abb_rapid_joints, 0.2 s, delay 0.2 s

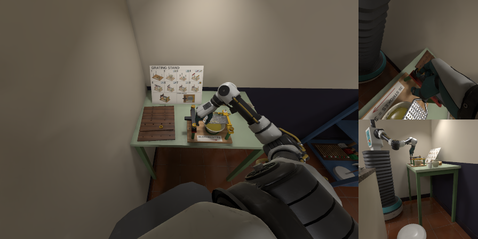R joints 10 54 108 91 -91 -55, 393 -342 1021, 0 0 -100, 22 98 0, 20, tips 15 22 124, 15 70 125, 7 44 74, -10 40 66, -21 40 59. Torso joints 448. Base. Head -26 49. Camera 61 -40 1548, 59 -28 -75, -43 -90 0
MoveAbsJ [10.5,54.5,108.4,90.7,-90.8,-55.5], vmax, fine, tool0;
g_MoveTo 19.9;
Set_thumb [14.9,21.9,124.4];
Set_index [15.3,69.7,125.5];
Set_middle [6.5,43.8,74.4];
Set_ring [-9.7,39.9,66.0];
Set_little [-21.5,39.5,59.3];
Set_torso [447.7];
Set_base [0.0,0.0,0.0];
Set_head [-25.7,48.6];

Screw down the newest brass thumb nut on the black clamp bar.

MoveAbsJ [9.4,54.4,110.6,90.2,-89.9,-53.9], vmax, fine, tool0;
g_MoveTo 21.2;
Set_thumb [15.1,21.7,124.3];
Set_index [14.2,72.8,125.1];
Set_middle [6.5,43.9,74.5];
Set_ring [-9.8,39.8,66.0];
Set_little [-21.2,39.5,58.6];
Set_base [-0.1,-0.1,0.0];
